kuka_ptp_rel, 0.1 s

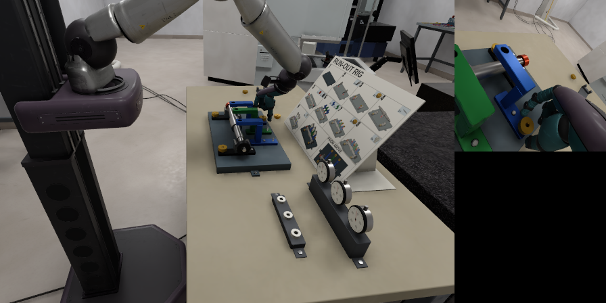R joints 14 64 24 71 14 62 -118, 579 91 914, -1 -1 -100, -34 94 -1, 12, tips 1 27 125, 29 65 126, 7 44 75, -9 40 68, -20 39 62. Torso joints 775. Base. Camera 241 -739 1331, 20 81 -55, 98 -22 4

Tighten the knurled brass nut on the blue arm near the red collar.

GRIP(0.0)
SET_thumb({thumb_x 5.3, thumb_y 5.9, thumb_z 0.0})
SET_index({index_x -3.0, index_y -5.4, index_z -1.1})
